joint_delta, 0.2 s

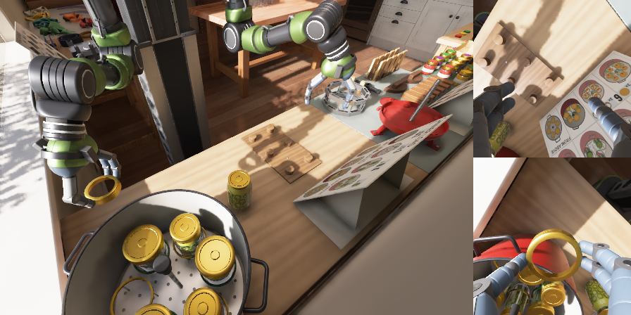R joints 29 -15 128 -14 -75 -161, 364 -405 236, 0 -1 -100, -66 75 0, 65, tips 0 -39 145, 12 42 147, -12 42 146. L joints 2 -4 119 -20 -80 -151, 479 275 242, 0 0 -100, 83 56 0, 100, tips 0 59 145, 12 -58 147, -12 -58 147. Torso joints 792. Base. Camera 787 -332 641, -54 41 -73, 62 79 -2

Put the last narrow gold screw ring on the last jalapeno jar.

R388493527520483476485t500531491i500472494m500474495 L500500500500500500501t500500500i500499500m500500500 B500500500
